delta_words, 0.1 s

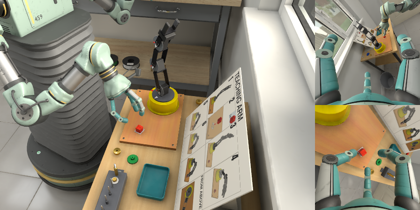R -86 640 629, 48 82 -32, -10 -31 -95, 57, tips 0 -37 147, 32 18 147, -32 18 147. L -83 375 1131, 17 18 -97, -97 20 -14, 142, tips 0 82 147, 71 -41 147, -71 -41 147. Base. Camera 731, 0 69 72, 100 0 0

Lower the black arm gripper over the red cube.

R right 3 up 20 away 4 tipnear 11 ccw 13 tipright 3 open 1t500500500i500500500m500500500 L right 0 B500500500
